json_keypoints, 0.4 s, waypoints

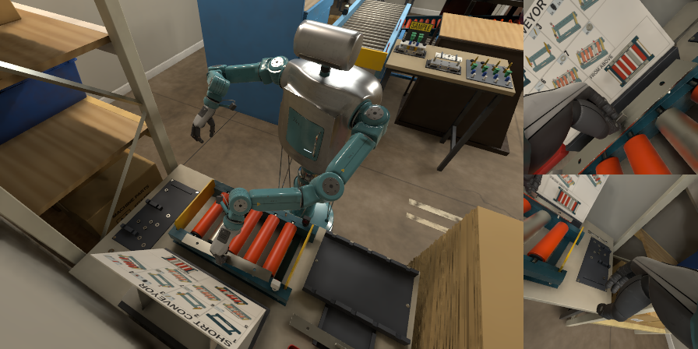R 479 -243 235, -1 0 -100, 100 -1 -1, 34, tips 15 23 124, 21 71 125, 4 72 125. L 697 182 116, 0 1 -100, -93 -36 0, 1, tips 15 -38 124, 21 -54 126, 4 -53 125. Base. Camera 831 527 941, -43 -49 -76, -76 65 1
{"right": {"points": [480.1, -242.3, 354.6, 451.9, -242.8, 234.9, 505.6, -243.1, 234.3], "thumb": [14.6, 22.7, 123.9], "index": [20.9, 71.2, 125.3], "middle": [4.1, 71.6, 125.3]}, "left": {"points": [697.7, 180.2, 235.9, 687.6, 178.1, 115.9, 706.9, 185.5, 115.9], "thumb": [15.1, -37.7, 124.0], "index": [20.7, -53.8, 125.7], "middle": [3.7, -53.0, 125.1]}, "base": [0.0, 0.0, 0.000]}

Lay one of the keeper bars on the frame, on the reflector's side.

{"right": {"points": [479.8, -242.4, 354.7, 451.5, -242.8, 235.0, 505.6, -243.1, 234.4], "thumb": [14.8, 21.8, 124.1], "middle": [3.6, 71.4, 125.4]}, "left": {"points": [691.8, 179.1, 232.4, 687.9, 178.4, 112.1, 706.9, 184.8, 113.1], "thumb": [15.8, -53.6, 118.1], "index": [20.3, -44.3, 122.0], "middle": [4.4, -46.1, 121.3]}}
